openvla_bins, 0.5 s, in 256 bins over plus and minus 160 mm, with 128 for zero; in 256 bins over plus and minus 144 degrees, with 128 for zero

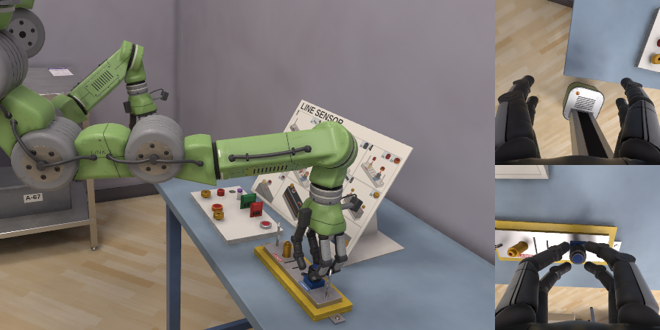R 135 200 946, -6 92 38, 50 35 -79, 20, tips 18 -18 147, 18 18 147, -18 18 147, -18 -18 147. L -290 -67 1425, 15 93 34, 57 20 -79, 126, tips 18 74 147, 18 -74 147, -18 -74 147, -18 74 147. Base. Camera 598, 6 -92 -38

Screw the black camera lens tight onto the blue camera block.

128 128 128 128 128 128 15 128 134 128 128 122 128 128 122 128 128 134 128 128 128 128 128 128 128 255 128 128 128 128 128 128 128 128 128 128 128 128 128 128 128
